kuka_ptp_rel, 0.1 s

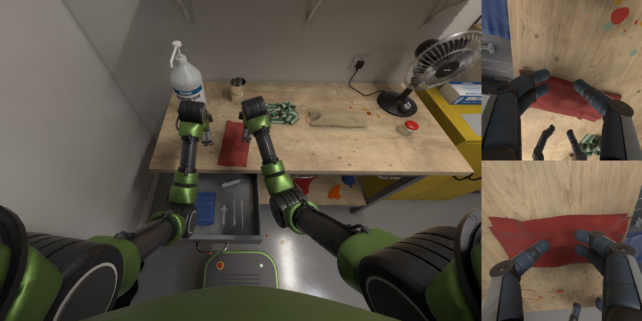R joints -19 28 90 -11 -78 -156, 655 -25 976, 1 11 -99, -100 7 0, 35, tips 0 -27 145, 12 26 147, -12 25 146. L joints -8 21 105 -6 -85 -165, 622 144 995, 2 -9 -100, 99 12 1, 33, tips 0 26 145, 12 -25 146, -12 -25 146. Torso joints 647. Base. Head 0 58. Camera 104 1 1638, 53 0 -85, 0 -100 0

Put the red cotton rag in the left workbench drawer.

R: PTP_REL {A1 0.00, A2 -0.11, A3 -0.24, A4 -0.02, A5 0.35, A6 0.07}
R: GRIP(24.7)
R: SET_thumb({thumb_x 0.0, thumb_y 6.6, thumb_z -2.4})
R: SET_index({index_x 0.0, index_y -4.8, index_z -1.1})
R: SET_middle({middle_x 0.0, middle_y -4.8, middle_z -1.1})
L: PTP_REL {A1 -0.43, A2 0.54, A3 -1.11, A4 0.57, A5 0.33, A6 0.06}
L: GRIP(33.9)
